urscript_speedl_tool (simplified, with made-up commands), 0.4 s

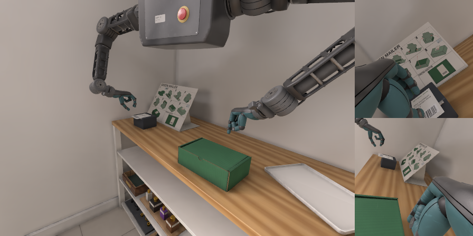R 219 247 654, -31 94 17, -23 -25 94, 0, tips 21 44 80, 17 48 125, 7 44 74, -10 41 66. L -280 256 1058, 35 90 25, -73 43 -54, 26, tips 15 -26 124, 23 -67 125, 6 -68 125, -10 -40 66. Base. Camera 1185, 1 29 96, 100 -3 0

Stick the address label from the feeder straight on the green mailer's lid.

right: speedl(in_tool([0.000, 0.000, 0.000, 0.00, 0.00, 0.00]), a=5)
right: rq_move(255)
right: set_thumb([0.000, 0.000, 0.000])
right: set_index([0.000, 0.000, 0.000])
right: set_middle([0.000, 0.000, 0.000])
right: set_ring([0.000, 0.000, 0.000])
left: speedl(in_tool([0.000, 0.000, 0.000, 0.00, 0.00, 0.00]), a=5)
left: rq_move(186)
left: set_thumb([0.000, 0.000, 0.000])
left: set_index([0.000, 0.000, 0.000])
left: set_middle([0.000, 0.000, 0.000])
left: set_ring([0.000, 0.000, 0.000])
set_base([0.019, 0.081, 0.138])
